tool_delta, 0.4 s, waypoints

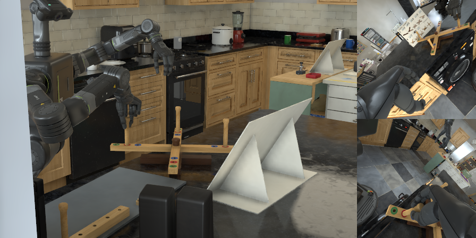R -187 482 1752, 2 100 2, 27 -2 96, 7, tips 15 35 124, 24 54 124, 6 59 125, -10 43 56, -22 42 51. L -73 375 2272, 0 100 -1, -64 1 77, 49, tips 15 -15 124, 24 -79 125, 7 -79 126, -10 -40 66, -21 -39 59. Camera 625, 0 25 97, 100 -1 0

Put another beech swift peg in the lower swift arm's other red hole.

R500500499498501500504t500497500i500502500m500502500r500500500l501500501 L500500500500500500501t500501500i500500500r500500500l500500500
